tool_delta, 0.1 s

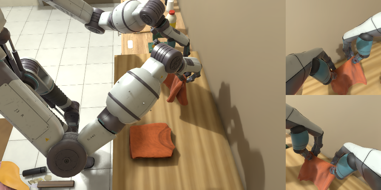R 181 692 622, -1 98 21, 96 -5 28, 0, tips 23 50 152, 31 71 154, 6 70 153. L 159 690 725, 2 98 -21, -100 1 -2, 1, tips 22 -50 151, 29 -72 154, 6 -71 153. Base. Camera 922, 0 80 60, 100 0 0

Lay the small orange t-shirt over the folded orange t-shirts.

R490501497500500500500t502525489i499481492m501493497 L510496501500500500499t503476490i500520492m501507497 B500500500
